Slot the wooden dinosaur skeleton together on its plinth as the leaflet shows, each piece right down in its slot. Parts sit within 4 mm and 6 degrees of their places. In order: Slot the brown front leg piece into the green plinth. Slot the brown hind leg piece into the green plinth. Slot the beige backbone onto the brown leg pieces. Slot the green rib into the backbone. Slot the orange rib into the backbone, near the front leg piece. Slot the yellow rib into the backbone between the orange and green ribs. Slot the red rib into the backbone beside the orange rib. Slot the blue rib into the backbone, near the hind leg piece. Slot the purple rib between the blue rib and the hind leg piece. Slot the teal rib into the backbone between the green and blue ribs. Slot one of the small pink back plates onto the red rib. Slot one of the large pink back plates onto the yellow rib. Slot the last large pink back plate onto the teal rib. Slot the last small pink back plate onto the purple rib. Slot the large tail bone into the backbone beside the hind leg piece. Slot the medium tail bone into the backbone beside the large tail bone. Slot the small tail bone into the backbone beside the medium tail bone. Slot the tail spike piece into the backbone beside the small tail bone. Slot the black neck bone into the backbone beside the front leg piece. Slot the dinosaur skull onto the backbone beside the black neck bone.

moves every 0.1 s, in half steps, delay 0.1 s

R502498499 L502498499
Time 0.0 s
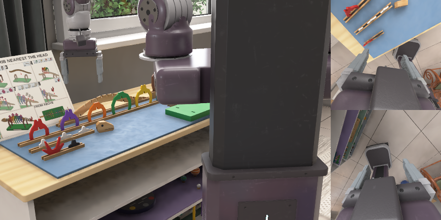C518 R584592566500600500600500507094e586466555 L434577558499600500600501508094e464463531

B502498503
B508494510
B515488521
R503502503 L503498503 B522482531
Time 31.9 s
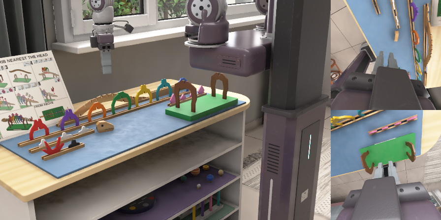C518 R531579669498600500576502565017e561465646 L447578589501600499469501595016e484461573

R583464595502514496500 L471536615502472503500
R592468587502514496500 L473536614501474502500
R603470574501514497500 L475540613503474501500
R612472559501516497500 L476544612503474501500
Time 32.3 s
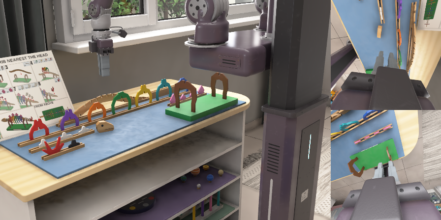C518 R549572689499600499582502557017e573461653 L441586614500600499450502587016e478473589

R621476539502516496500 L480548610504474502500
R627480522502516496500 L480552607504476502500
R630482503501516497500 L481556597503478501500
R630486492501514497500 L484558586503480501500
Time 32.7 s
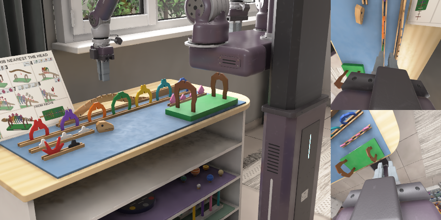C518 R575567696498600500588502547017e586457653 L436597638501600499435501576016e475490603

R629492481501512497500 L488554566502484503500
R628496472500512496500 L493550544502490503500
R622500466500512496500 L497538523504494502500
R611506464500512496500 L498524508
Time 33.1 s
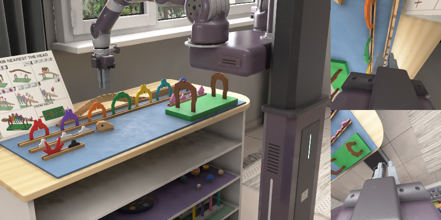C518 R603566692498600500592502539017e596455649 L434608651500600499427501569016e474510611

R591512469500510496500 L498510501
R567518476498506497500
R542520484 L499500498500500500500
R523518491500502496500
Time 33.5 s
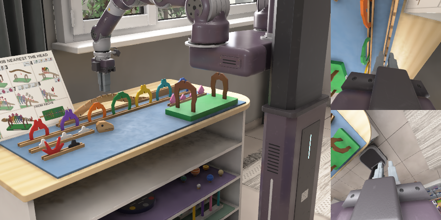C518 R620569686498600500594502533017e604456648 L434610652500600500427500568016e474513612

hold
hold
hold
hold
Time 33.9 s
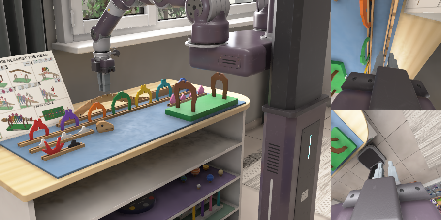C518 R621571686500600500595500532017e605457650 L433610652500600500427500568016e474514612

R501500497
L501498497
R500498496
hold
hold
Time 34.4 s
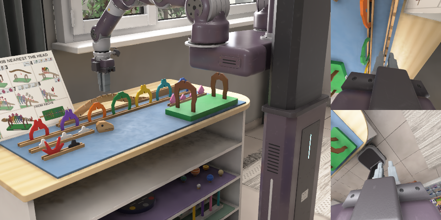C518 R621571685500600500595500532017e605457650 L433610652500600500427500568016e474513612

hold
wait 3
Re505492513 L497510495
L494520494
L496524498
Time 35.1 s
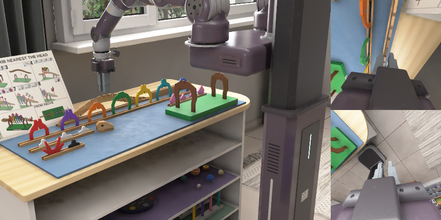C518 R621571685500600500595500532017e605456650 L433611651500600500427500568016e473514612

L499526498
L499520498
L501520497
L502514499
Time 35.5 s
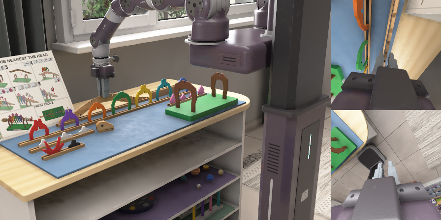C518 R621571685500600500595500532017e606456651 L432617651500600500427500568016e473520612

L502508499
L499502498
L501500497
hold
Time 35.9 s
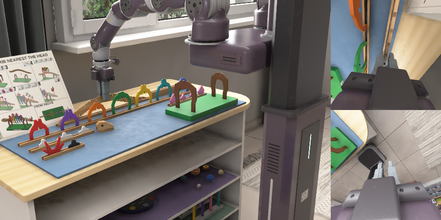C518 R621571685500600500595500532017e606456651 L432619651500600500427500568016e473523612

hold
L501498497500500500484
hold
hold
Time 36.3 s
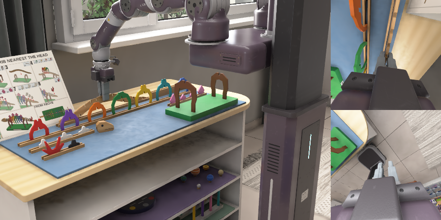C518 R621571685500600500595500532017e606456651 L432619651500600500427500568005e473522612

hold
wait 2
L502474499
L502448499
L503418498500504500500
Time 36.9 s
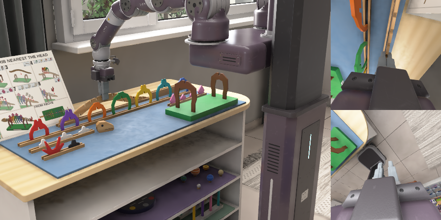C518 R621571685500600500595500532017e606456651 L432618651500600500427500568006e473520612

L511394498500510500500
L531384500499526498500
L552388501499546498500
L571404502499564498500
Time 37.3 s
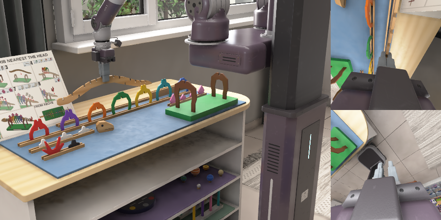C518 R621571685500600500595500532017e606456651 L436597652499600500434499575006e476500611

L584424503499574498500
L589442505499580498500
L591456504499582498500
L590466502499580498500
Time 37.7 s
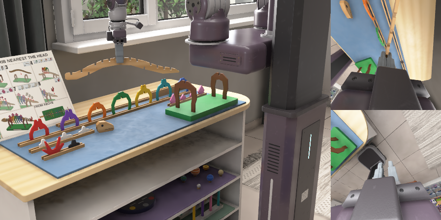C518 R621571685500600500595500532017e606456651 L453580653499600501482499598006e487480610

L590474502499580498500
L591480504499582498500
L591486504499582498500
L590490502499580498500
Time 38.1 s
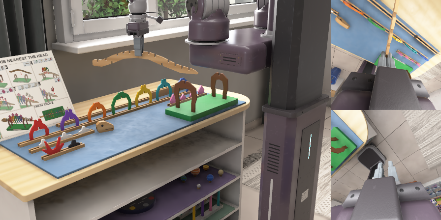C518 R621571685500600500595500532017e606456651 L473574654499600501543500590006e499471609

L590494502499580498500
L588498503499582498500
L588502503499582498500
L590506502499580498500
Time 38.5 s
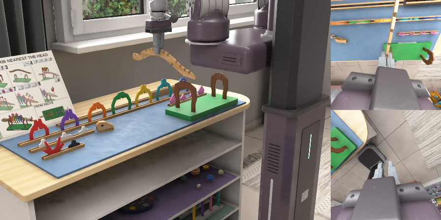C518 R621571685500600500595500532017e606456651 L492573655499600500587501549006e510467610

L591510504501580497500
L589514505501582497500
L588518503499582498500
L584524501499576498500
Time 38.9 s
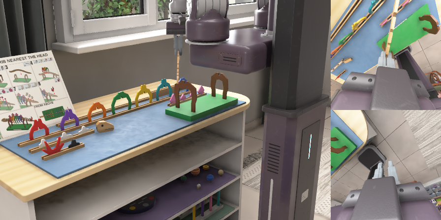C518 R622571685500600500595500532017e606456651 L512576657499600500599501489006e520466612

L578528502501570497500
L564534501502558499500
L547538500502544499500
L526532501502526499500
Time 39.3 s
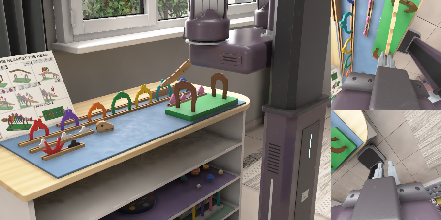C518 R622571685500600500595500532017e605456651 L529582658499600500581501441006e529470615

L509522499500510500500
L503510498
hold
hold
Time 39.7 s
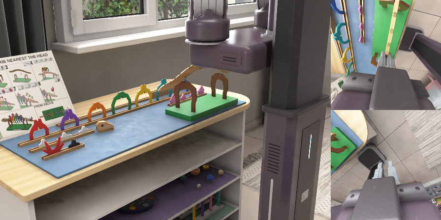C518 R621571685500600500595500532017e605456651 L532587658499600500573500432006e532474618

hold
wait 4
L499502498
L500506500502500499500
L500508500
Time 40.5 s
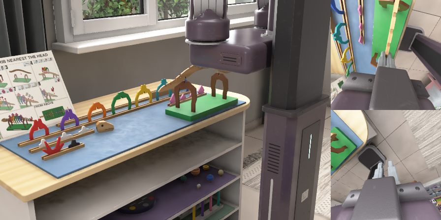C518 R622571685500600500595500532017e606456651 L533588658499600500573500432006e532474618

L500508500502500499500
hold
hold
hold
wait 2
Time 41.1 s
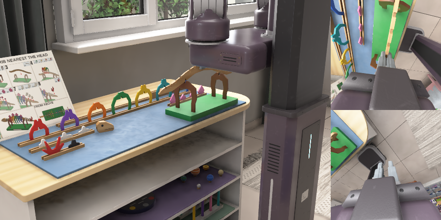C518 R622571685500600500595500532017e606456651 L533590658500600501573501432006e531475619

hold
L502498499
L502500499
L502504499501502502500
L501506497
L499508498
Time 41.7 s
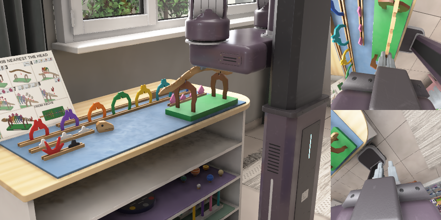C518 R621571685500600500595500532017e606456651 L533590659499600501573501431006e532475619

L499508498
L499508498
L499508498
L499506498
